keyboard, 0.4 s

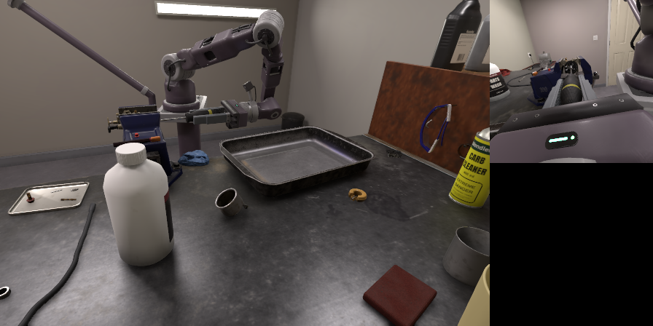R -136 250 769, -92 0 -40, -40 -9 91, 35. Camera 1256, 2 46 89, 100 -3 0

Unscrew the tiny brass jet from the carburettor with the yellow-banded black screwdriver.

> k46 l20 x10
